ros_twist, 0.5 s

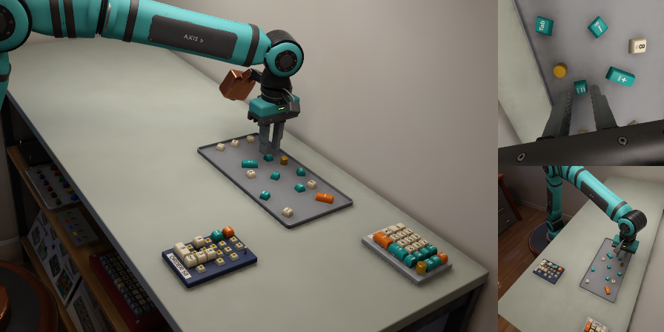R 778 -206 39, 0 0 -100, -99 -14 0, 26. Camera 138 -1164 658, 45 73 -51, 87 -48 8

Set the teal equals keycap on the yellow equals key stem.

twist: {linear: {x: 0.001, y: -0.002, z: -0.037}, angular: {x: -0.01, y: 0.00, z: 0.00}}
gripper: {position: 0.026}
